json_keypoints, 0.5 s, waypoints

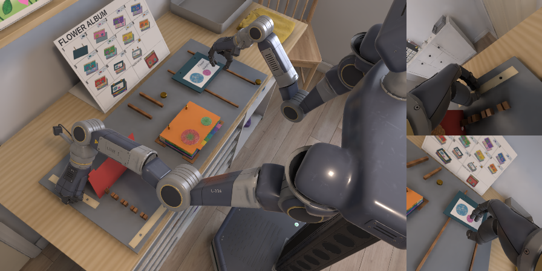R 520 -262 128, 0 0 -100, 100 -1 0, 30, tips 15 24 124, 23 69 125, 7 69 125, -10 40 66, -22 39 59. L 642 398 31, 0 0 -100, 4 -100 0, 7, tips 14 -33 124, 23 -53 125, 6 -56 125, -10 -40 61, -21 -40 55. Base. Camera 161 547 941, 24 -51 -83, -85 -53 7
{"right": {"points": [519.2, -261.8, 248.4, 494.8, -261.4, 128.3, 544.5, -261.8, 128.5], "thumb": [14.8, 24.3, 124.2], "index": [23.5, 68.9, 125.3], "middle": [6.5, 68.9, 125.1], "ring": [-9.8, 40.2, 65.9], "little": [-21.6, 39.4, 59.3]}, "left": {"points": [642.2, 397.2, 150.7, 642.7, 384.3, 30.6, 641.7, 411.2, 30.8], "thumb": [14.4, -32.6, 124.2], "index": [23.1, -53.4, 124.5], "middle": [5.9, -55.6, 125.2], "ring": [-9.7, -40.3, 61.5], "little": [-20.8, -39.7, 55.4]}, "base": [0.0, 0.0, 0.000]}

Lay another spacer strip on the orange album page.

{"right": {"points": [519.5, -261.9, 248.3, 495.1, -261.4, 128.2, 544.7, -261.9, 128.4], "thumb": [14.5, 24.9, 124.4], "middle": [6.5, 68.8, 125.6], "ring": [-9.9, 40.2, 65.5], "little": [-21.4, 39.5, 59.4]}, "left": {"points": [641.9, 397.5, 173.2, 642.1, 388.1, 53.2, 641.4, 408.1, 53.3], "thumb": [15.6, -40.0, 122.2], "index": [22.7, -51.4, 123.7], "middle": [6.2, -52.9, 123.9], "ring": [-9.7, -41.1, 58.2], "little": [-21.0, -39.8, 53.3]}, "base": [-0.1, -0.3, 0.000]}
